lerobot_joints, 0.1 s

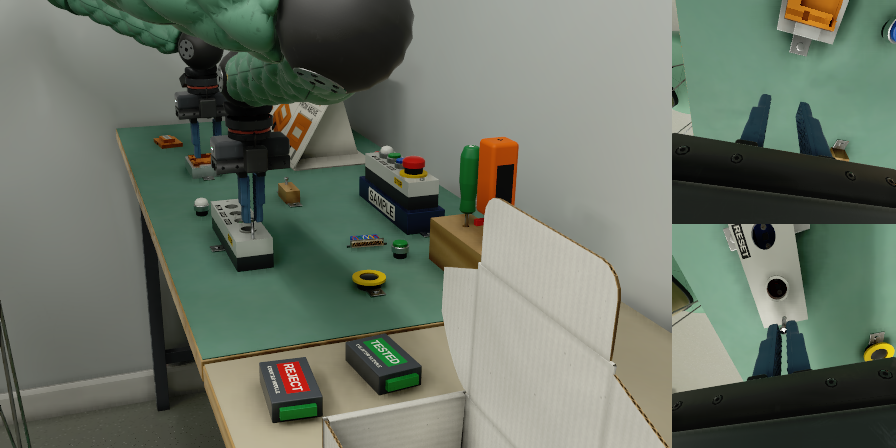R joints 60 68 -91 135 -119 78 1, 481 -293 91, 0 0 -100, 93 -37 0, 8. L joints 75 42 -101 112 71 -75 -38, 660 121 77, 1 0 -100, 93 -37 1, 30. Torso joints 845. Base. Camera -188 -1269 498, 61 71 -34, 76 -65 0
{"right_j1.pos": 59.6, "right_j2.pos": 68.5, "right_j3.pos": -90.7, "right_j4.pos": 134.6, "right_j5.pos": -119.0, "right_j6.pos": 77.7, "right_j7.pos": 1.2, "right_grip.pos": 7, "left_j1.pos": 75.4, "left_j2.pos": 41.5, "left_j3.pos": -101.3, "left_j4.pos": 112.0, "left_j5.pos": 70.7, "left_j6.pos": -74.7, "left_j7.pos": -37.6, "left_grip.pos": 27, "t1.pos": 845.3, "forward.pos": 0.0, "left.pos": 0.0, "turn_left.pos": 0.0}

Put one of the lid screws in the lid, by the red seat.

{"right_j1.pos": 60.6, "right_j2.pos": 68.4, "right_j3.pos": -92.0, "right_j4.pos": 134.4, "right_j5.pos": -119.1, "right_j6.pos": 77.2, "right_j7.pos": 1.4, "right_grip.pos": 0, "left_j1.pos": 75.5, "left_j2.pos": 41.6, "left_j3.pos": -101.3, "left_j4.pos": 112.0, "left_j5.pos": 70.8, "left_j6.pos": -74.7, "left_j7.pos": -37.7, "left_grip.pos": 27, "t1.pos": 844.4, "forward.pos": 0.0, "left.pos": 0.0, "turn_left.pos": 0.0}
